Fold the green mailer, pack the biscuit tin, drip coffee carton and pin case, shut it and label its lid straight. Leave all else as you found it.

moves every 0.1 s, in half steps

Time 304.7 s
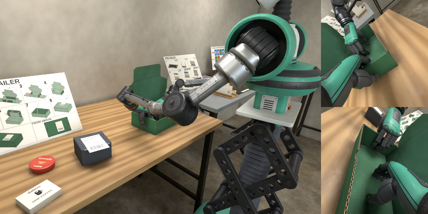C521 R517630536499600500415499447050t515514625i521579625m504579625r488579621l472582610e617564554 L490625500503600505440506420007t516450623i521429625m503428624r487429621l473428609e525566420

R504498500 Lt500497499
R504464500 Lm501501500r500499500
R502426498 L500504500498500500500
R502402498498498502500
R503402492498496500500t500499500 Lr500500501
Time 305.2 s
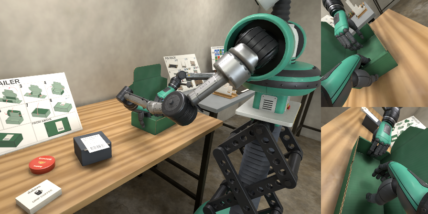C521 R517618536498600499416497446049t515515625i521579625m504579625r488579621l472582610e620561558 L490625500504600504440505420007t516450623i521429625m504428624r487428621l472428609e525566420

R507420477498486502500
R511444455495476506500
R514466443493468507500 Lr500501500
R515476439491466507500
R513482439491466505500 Lr500501500
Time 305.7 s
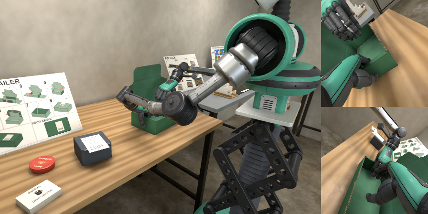C521 R520603523493599493431490428050t515514625i521579625m504579625r488579621l472582610e620559560 L490625500504600504440505420007t515450623i521429625m504428625r487428622l472428609e525566420

R512482443493468505500
R508488463496480504500 Lr500501500
R504496484498492502500
hold
hold
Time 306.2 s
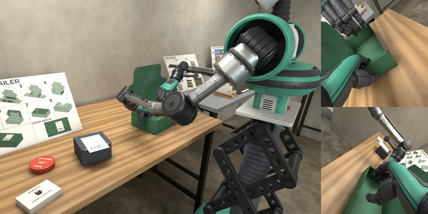C521 R521601517492599489441487421050t515514625i521579625m504579625r488579621l472582610e618560558 L490625500504600504440505420007t515450623i521429625m504428625r487428622l472428609e525566420

R500500500i500501500 Lr500501500
Rt500498500i500504501m500501500
Rt500490501i500512502m500508501r500490498l501495500
Rt500481500i501519501m501517501r501467479l504473493
Rt501477498i502518499m502523500r502462459l506460475
Rt501483497i502515497m502520499r503473453l505464455
